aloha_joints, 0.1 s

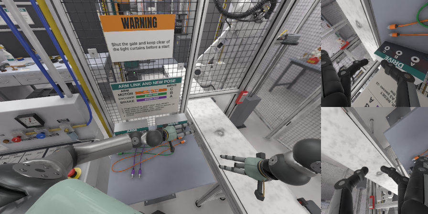R joints 104 57 -116 135 -69 -24 74, 451 -250 1085, 34 0 -94, 0 100 0, 29, tips 0 -24 145, 23 98 133, 0 22 147, -23 98 133. L joints 20 44 -50 120 -10 -49 13, 571 89 1052, 76 -34 -56, -9 79 -60, 29, tips 0 24 145, 23 -103 129, 0 -23 146, -23 -103 129. Torso joints 907. Base. Head 21 42. Camera 132 30 1640, 69 27 -67, 37 -93 0
[0.349, 0.765, -0.866, 2.098, -0.174, -0.856, 0.224, 0.23, 0.000, 0.024, 0.145, 0.023, -0.103, 0.129, 0.000, -0.023, 0.146, -0.023, -0.103, 0.129, 1.811, 1.002, -2.025, 2.354, -1.205, -0.421, 1.284, 0.23, 0.000, -0.024, 0.145, 0.023, 0.098, 0.133, 0.000, 0.022, 0.147, -0.023, 0.098, 0.133, 0.907, 0.000, 0.000, 0.000, 0.374, 0.733]

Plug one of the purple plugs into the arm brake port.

[0.479, 0.842, -1.012, 2.039, -0.333, -0.634, -0.051, 0.23, 0.000, 0.024, 0.144, 0.023, -0.103, 0.129, 0.000, -0.023, 0.146, -0.023, -0.103, 0.129, 1.812, 1.003, -2.025, 2.354, -1.206, -0.420, 1.283, 0.23, 0.000, -0.024, 0.145, 0.023, 0.103, 0.129, 0.000, 0.022, 0.147, -0.023, 0.103, 0.129, 0.907, 0.000, 0.000, 0.000, 0.371, 0.732]
